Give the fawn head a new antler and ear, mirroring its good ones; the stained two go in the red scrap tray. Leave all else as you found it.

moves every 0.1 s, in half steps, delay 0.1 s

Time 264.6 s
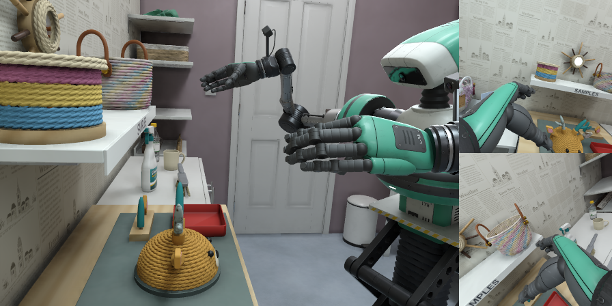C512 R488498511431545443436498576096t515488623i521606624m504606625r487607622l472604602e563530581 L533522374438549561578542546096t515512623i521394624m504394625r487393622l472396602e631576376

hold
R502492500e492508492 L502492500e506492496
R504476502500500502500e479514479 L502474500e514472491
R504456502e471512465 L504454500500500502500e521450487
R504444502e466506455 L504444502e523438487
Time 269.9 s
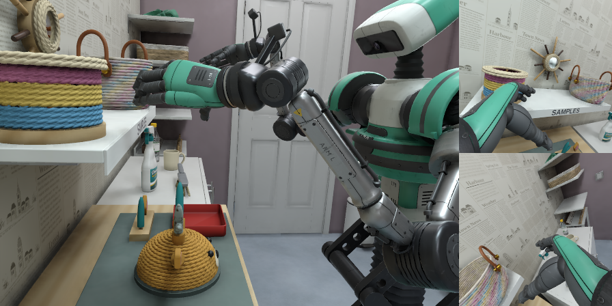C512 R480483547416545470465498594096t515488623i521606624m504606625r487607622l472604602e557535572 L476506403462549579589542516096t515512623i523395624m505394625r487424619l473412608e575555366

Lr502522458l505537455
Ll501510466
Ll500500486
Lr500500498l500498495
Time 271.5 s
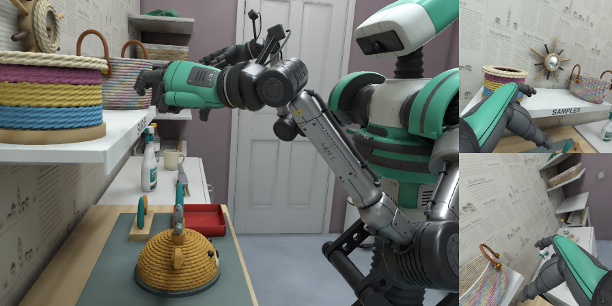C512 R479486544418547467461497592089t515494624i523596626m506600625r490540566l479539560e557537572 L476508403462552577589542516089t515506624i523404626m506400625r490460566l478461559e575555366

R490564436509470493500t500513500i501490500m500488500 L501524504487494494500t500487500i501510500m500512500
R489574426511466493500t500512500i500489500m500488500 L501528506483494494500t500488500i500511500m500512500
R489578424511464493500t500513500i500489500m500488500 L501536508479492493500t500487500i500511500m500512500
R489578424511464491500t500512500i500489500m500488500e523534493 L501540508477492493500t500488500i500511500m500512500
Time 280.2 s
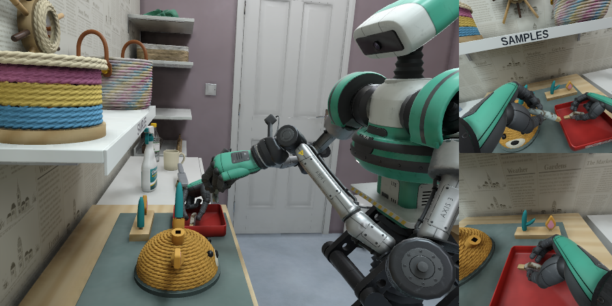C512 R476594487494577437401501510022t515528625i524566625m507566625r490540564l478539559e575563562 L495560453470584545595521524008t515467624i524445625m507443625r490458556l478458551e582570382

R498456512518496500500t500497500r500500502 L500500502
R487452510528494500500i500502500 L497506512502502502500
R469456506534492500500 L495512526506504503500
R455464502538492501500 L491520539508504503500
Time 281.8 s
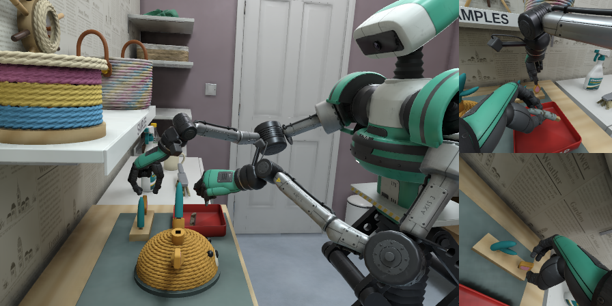C512 R440580490498596528401501488029t515525625i523569625m507569625r490540566l478539559e534541531 L488577488470569566595527514007t515466624i524445626m506443625r490457556l478458551e580574397

R487540510 L498534512502502500500t500491497i499505498r500500499
R499528508 L502520502t500492498i499504499m500504499
Li499503499
R500500500
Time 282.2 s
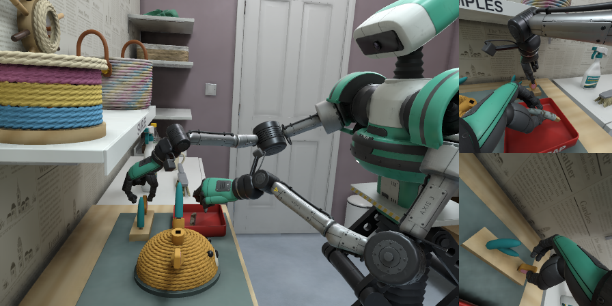C512 R439585491497595532401501487029t515525625i523569625m507569625r490540566l478539559e534542529 L488582489471569567595527513007t515466624i524445626m506443625r490457556l478459551e581574398

L500500498
R500502500t500504500i500497500m500497500 L500504498
R501516504500500498500t500506500i500495500m500495500 L500520498500498502500
R505530509t500506500i500495500m500495500 L502538498
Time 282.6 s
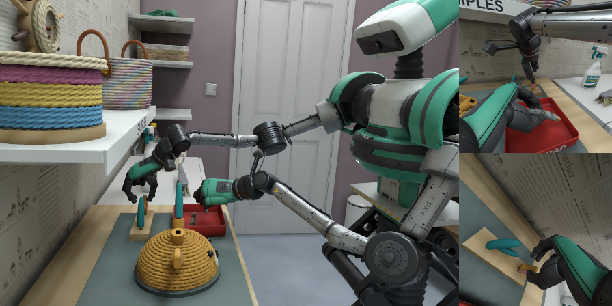C512 R439586492497595532401501487023t515528625i523566625m507566626r490540566l478539559e534542529 L488583489470569566595528514007t515466624i524445625m506443625r490457556l478459551e582575399

R505530511502500498500t500505500i500495500m500494500 L502542500
R501522508t500505500i500495500m500494500 L500534500t500494498m500503499
R499512504t500505500i500495500m500494500 L500522500t500498500i500501500m500501500
R500508502t500505500i500495500m500494500 L500512500t500501500i500499500m500499500
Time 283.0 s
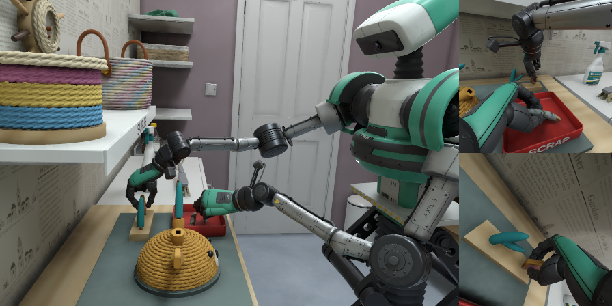C512 R439592493498594533401502487011t515534625i524560625m507559626r490540566l478539559e535543529 L488590489470568566595528514008t515467625i524445626m506443626r490457556l478459551e584576400

Rt500500499i500495500m500497500 Lt500501500i500498500m500499500
Ri500494500m500500499 L500500500t500501500i500498500m500498500
Rt501506498i500499499m499497498 Lt500502500i500497500m500497500
Rt501512497i499499498m499496498r500500498l501500499 Lt500505500i500493500m500493500r500501501l500501501
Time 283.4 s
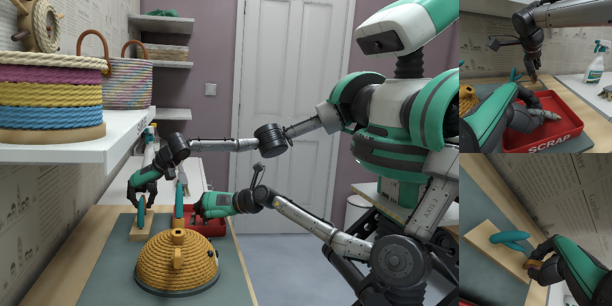C512 R439592494498594533401502487009t515533624i524556626m507558625r490540566l478539559e535544529 L488591489470568566595528514013t515469625i524443626m506440626r490457556l478459551e585576400

Rt501516496i499497498m499493498r500500497l501500497 Lt500507500i500490500m500492500r500503503l500501504
Ri499495498 Lt500504500r500502506l500501503
Rt501512497i499494498m500492497r500500497l501500497 Lt500501500r500501504l501501505
Rr500500497 Lr500500503l501501504
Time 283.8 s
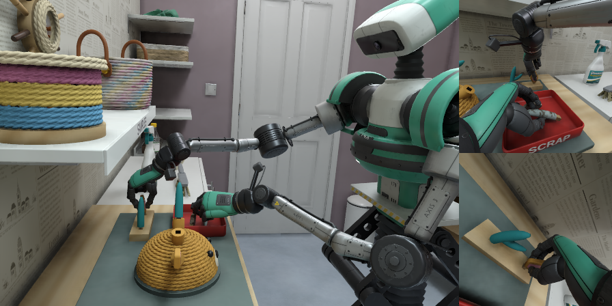C512 R439592494498594533401502487006t515536624i524558625m506558626r491540563l479539557e535544529 L488591489470568566595528514026t515475625i524433626m506433626r490460560l478460555e585576400

Rl500500498 Lr500500502l501501504
R500496500r499500497l500500498 Lt500503500i500497500m500497500r500500502
R500488500 L500496498i500496500m500496500r500500502
R500476500r500501497l500501498 L502490496r500500502
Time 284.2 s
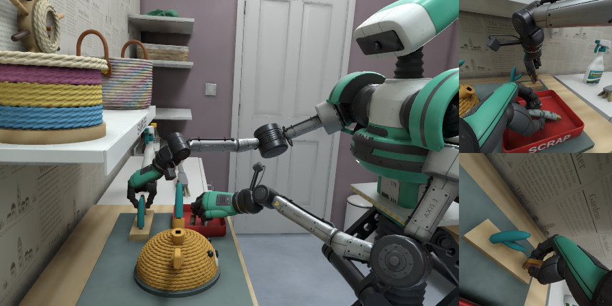C512 R439591494498594533401502487006t515536625i524557625m507557626r490540559l479539554e535543529 L488591489470568566595528514031t515476625i524430626m506430626r490460564l479461559e585576400

R500464500e493484509 L505482493r500500502
R510458499492500499500 L505472489
R533456498478500497500r499501499l500501499 L506460485
R549460498468500496500 L509446475e490490470
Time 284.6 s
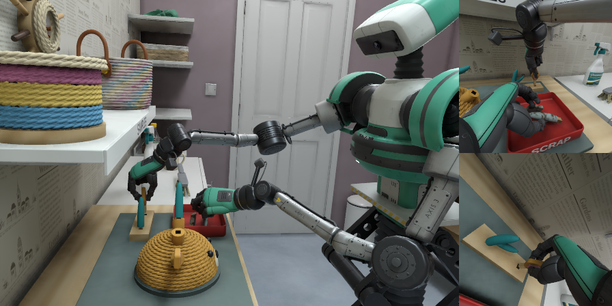C512 R440584493498596529401502487006t515536625i524557625m507557626r491541558l479540552e534541531 L488587487470568566595528514033t515477625i524429626m506429626r490460565l479461559e585576398

R555464495464500495500 L515436462496498498500e489486458
R552470486463500493500r500501499l500501499 L517432448495498495500
R547476478463500493500 L518436436491498493500
R540482469463500493500 L519442430489496491500
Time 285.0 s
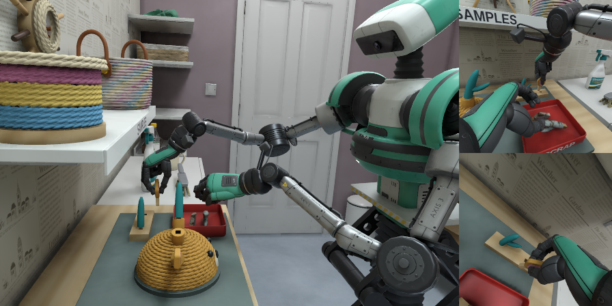C512 R452577490501600501401502487006t515536625i524557625m507557626r490542556l478542551e541546544 L492573477471572563595526515033t515477625i524429626m506429626r490460566l479461559e582573388

R537486462462500495500 L518446426487496490500
R535488460462500495500 L516450423487496490500
R534492458462500495500 L514454421487496490500e491468444
R532494456462500495500 L512458419485496490500
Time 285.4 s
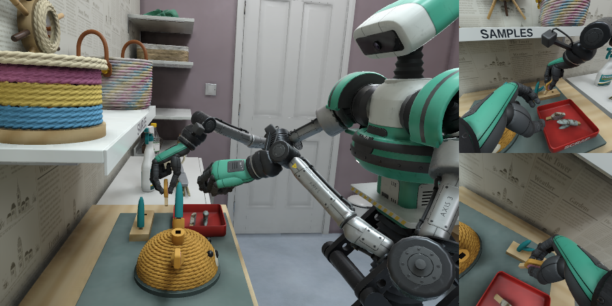C512 R459575481504597475401501487006t515536625i524557625m507557626r490542556l478542551e546551547 L495563461474579556596521516033t515477625i524429626m506429626r490460566l479461559e581568378

R530494453462500495500 L509462414485496490500
R530494451462500495500 L507466414485496490500
R533496450462500495500 L505470414485494488500
R529504447466500496500 L502474420485494490500
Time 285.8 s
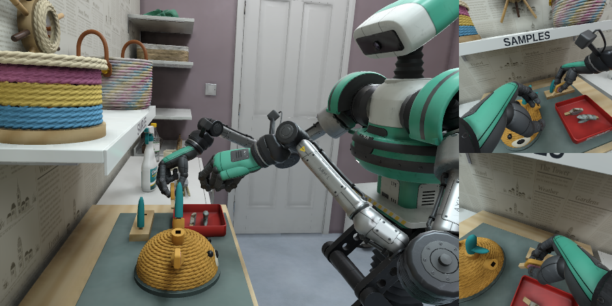C512 R465573470507587451401501487006t515536625i524557625m507557626r490542556l478542551e551557547 L497556443478586546597516517033t515477625i524429626m506429626r490460566l479461559e581561368

R523514444476500497500 L501480432487496490500
R514520453486500498500 L500486452491498493500
R507512475
L501498494498500500500
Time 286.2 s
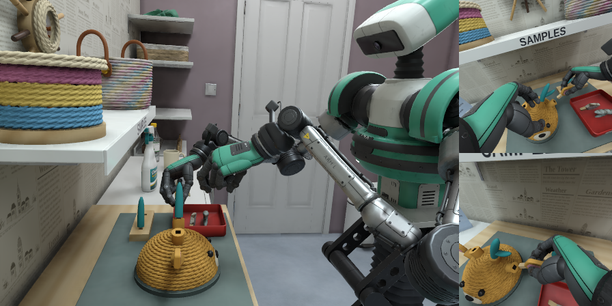C512 R469576461508580441401501487006t515536625i524557625m507557626r490542556l478542551e554562543 L497554432481590540598512518033t515477625i524429626m506429626r490460566l479461559e581557363

hold
hold
Ri499495499m499492496r500501499
hold
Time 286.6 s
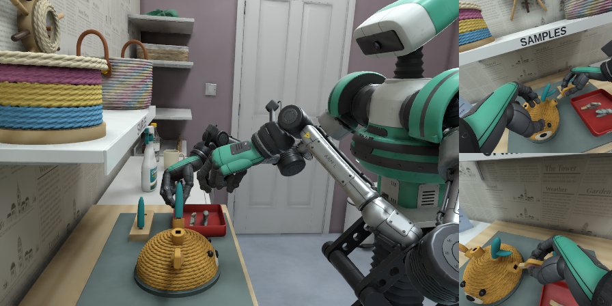C512 R469576461508580441401501487006t515536625i524557625m506557626r490542556l478542551e554562543 L497554433481590540598513518033t515477625i524429626m506429626r490460566l479461559e581557363

R505502495504500502500
R509504489507502505500
R512506487505502505500 L500500500
R505504489
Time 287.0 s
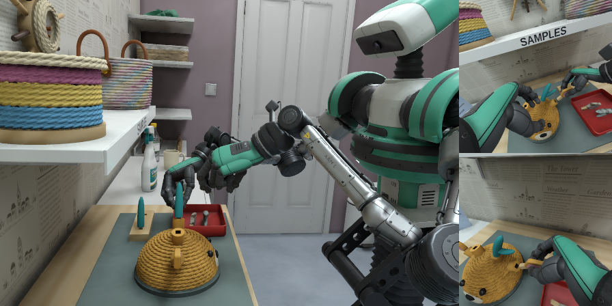C512 R470577459506582443401499488006t515535625i523557626m506557625r490543556l478542551e555562543 L497554433481590540598513518033t515477625i524429626m506429626r490460566l479461559e581557363

R503506490
R501506490
R502508488
R502508486
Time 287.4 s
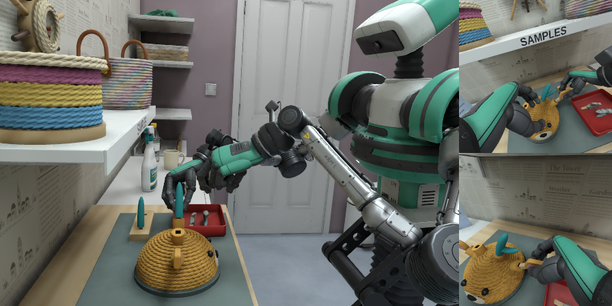C512 R470578457506582443401498488006t515535625i523557626m506557625r490543556l478542551e555563541 L497554433481590540598513518033t515477625i524429626m506429626r490460566l479461559e581557363

R502510486
R502510484
R502510484
R502510486
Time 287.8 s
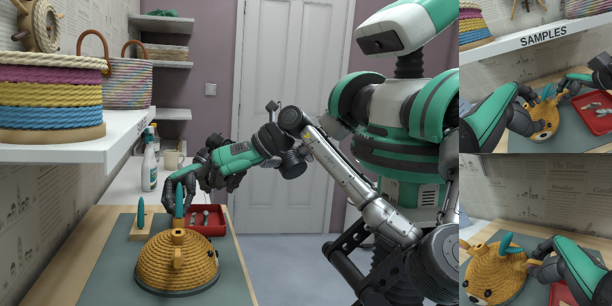C512 R471580454506582443401498488006t515535625i523557626m506556625r490543556l478542551e555564539 L497554433481590540598513518033t515477625i524429626m506429626r490460566l479461559e581557363

R501508492
Rt499512496
L500500500
hold
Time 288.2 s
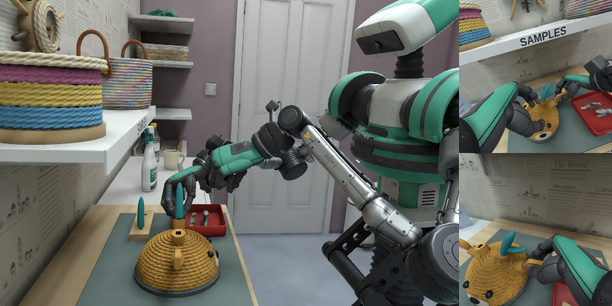C512 R471581453505582443401498488006t514535625i523557626m506556625r490543556l478542551e555564539 L497554433481590540598513518033t515477625i524429626m506429626r490460566l479461559e581557363

Rt500510497i500497498m500494497
Rt500504499i500499499m500498499
Rt500499500i500501500m500501500
Rt500499500i500501501m500501500
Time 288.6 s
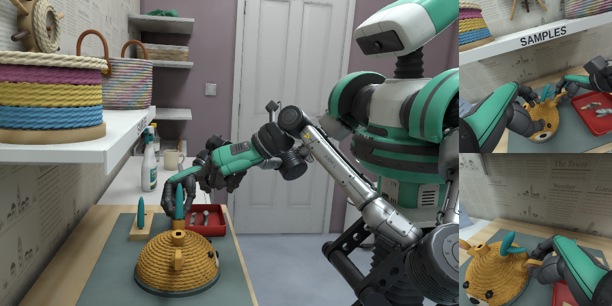C512 R471581453505582443401498488008t514534625i524558625m506557625r490543556l478542551e555564539 L497554433481590540598513518033t515477625i524429626m506429626r490460566l479461559e581557363

Rt500498500i500502501m500502500
Rt500498500i500502500m500502500
Rt500496500i500504500m500505500r500500501l500500501
Rt500498500m500504500r500498504l500498504
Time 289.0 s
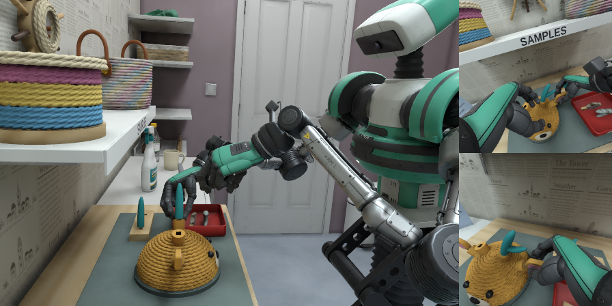C512 R471581453506582443401498488012t514532625i524560626m506560625r490543556l478542551e555564538 L497554433481590540598513518033t515477625i524429626m506429626r490460566l479461559e581557363

Rr500497505l500499503
Rr500499506l501498505
Rt501500500r500500503l500500503
R499494504t501494500i500506500m500506500r500500502l500500503
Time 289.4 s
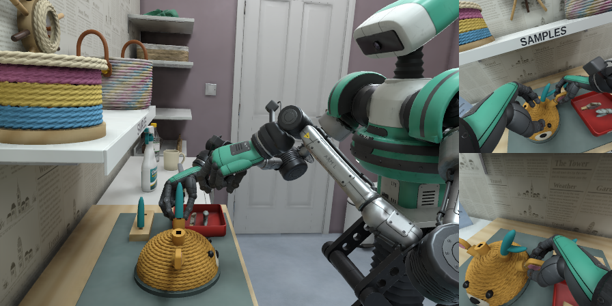C512 R471581453506582443401498488017t514530625i524563626m506563625r490541562l478540556e555564538 L497554433481590540598513518033t515477625i524429626m506429626r490460566l479461559e581557363

R498486514t501492500i500509500m500508500r500500502l500500502
R495466540498500500500i500507499
R490450565496502499500r500500502
R479450586486504498500r500500502l501500501e507480555
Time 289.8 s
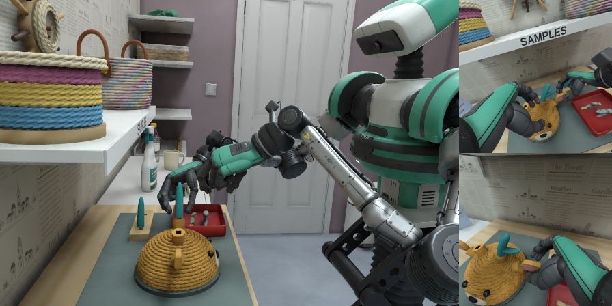C512 R470575460505581442401498489033t515523625i524571625m506571625r490541564l478540558e555562543 L497554433481590540598513518033t515477625i524429626m506429626r490460566l479461559e581557363

R470468595478506497500
R457486597472508496500l501499501
R446502592470510496500
R434522574470510496500
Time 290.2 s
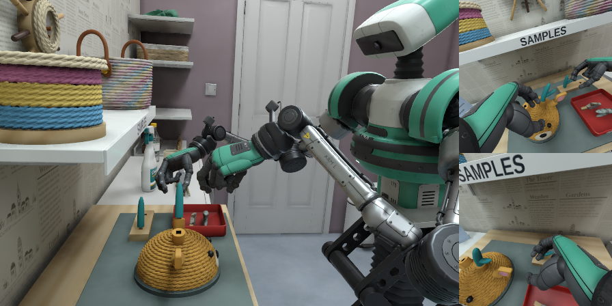C512 R462571479503570428400499494033t515522625i524571625m506571625r490540566l479539560e558560552 L497554433481590540598513518033t515477625i524429626m506429626r490460566l479461559e581557363

R424540557474508497500
R417552536478508497500
R419560518482508498500
R443558491488506498500
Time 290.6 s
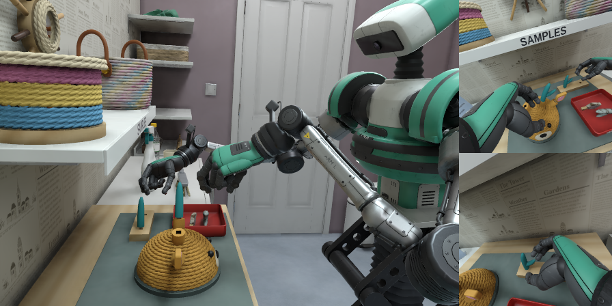C512 R446581487501557418400501499033t515522625i524571625m506571625r490540566l479539560e552560544 L497554433481590540597513518033t515477625i524429626m506429626r490460566l479461559e581557363

R468550468494504501500
R488530468
hold
hold
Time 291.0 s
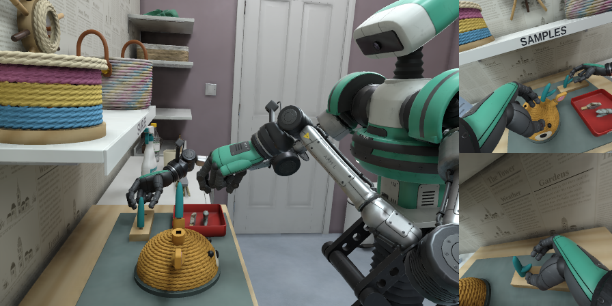C512 R442587482500554416400501500033t515522625i524571625m506571625r490540566l479539560e549560537 L497554433481590540598513518033t515477625i524429626m506429626r490460566l479461559e581557363

hold
R502508486498502498500t500504500i500499501m500497500
R504514472497502496500t500507500i500496501m500495500
R504516470i500495500m500495500
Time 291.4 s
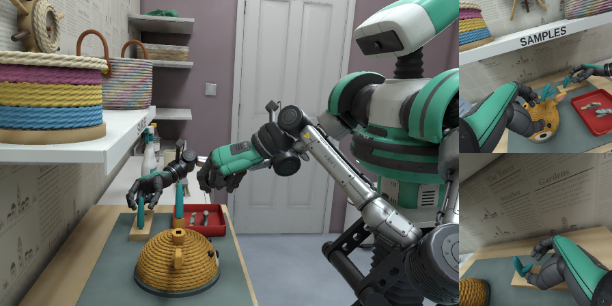C512 R442588480500554416400502501030t515524625i524571626m506569625r490540566l479539560e549560537 L497554433481590540598513518033t515477625i524429626m506429626r490460566l479461559e581557363

R501512480t500506500i500493500m500495500
R500508488t500505500i500493500m500495500
Rt500506500i500494500m500495500
R500500498t500506500i500493500m500495500
